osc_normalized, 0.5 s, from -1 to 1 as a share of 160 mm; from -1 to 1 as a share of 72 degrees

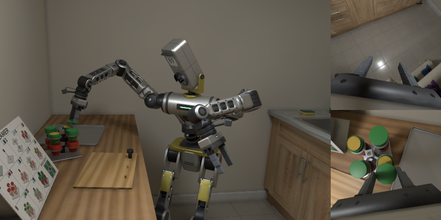R 355 -553 171, 28 -19 -94, -56 -83 0, 57. L 572 298 179, 11 58 -81, 98 -19 0, 72. Base. Camera 1516 439 607, -90 -36 -24, -38 92 4

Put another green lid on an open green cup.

[0.109, -0.073, -0.047, 0.000, 0.000, 0.000, 0.01, 0.000, 0.000, 0.000, 0.000, 0.000, 0.000, -0.30, 0.000, 0.000, 0.000]
